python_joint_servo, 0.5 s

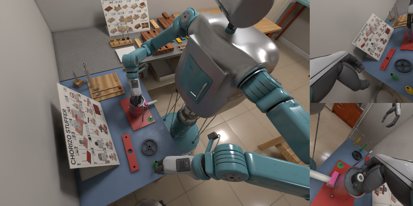R joints 37 30 -39 111 63 -80 -28, 411 -86 146, 0 1 -100, 21 98 1, 28, tips 15 24 124, 20 68 125, 4 67 125. L joints 122 81 -114 120 86 -54 15, 449 329 301, 0 0 -100, -90 43 0, 35, tips 15 -22 124, 21 -72 125, 4 -72 125. Torso joints 349. Base. Camera 583 363 840, -31 -47 -83, -90 42 10
right.servo_j([0.637, 0.519, -0.673, 1.938, 1.106, -1.404, -0.483])
right.gripper.move(0.028)
right.move_thumb(0.015, 0.024, 0.124)
right.move_index(0.020, 0.068, 0.125)
right.move_middle(0.004, 0.067, 0.125)
left.servo_j([2.136, 1.422, -1.985, 2.092, 1.496, -0.951, 0.262])
left.gripper.move(0.035)
left.move_thumb(0.015, -0.022, 0.124)
left.move_index(0.021, -0.072, 0.125)
left.move_middle(0.004, -0.072, 0.125)
torso.move(0.349)
base.move(0.000, 0.000, 0.000)

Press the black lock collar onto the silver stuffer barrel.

right.servo_j([0.626, 0.519, -0.677, 1.926, 1.100, -1.390, -0.496])
right.gripper.move(0.013)
right.move_thumb(0.017, 0.054, 0.114)
right.move_index(0.020, 0.047, 0.118)
right.move_middle(0.005, 0.057, 0.122)
left.move_middle(0.004, -0.071, 0.125)
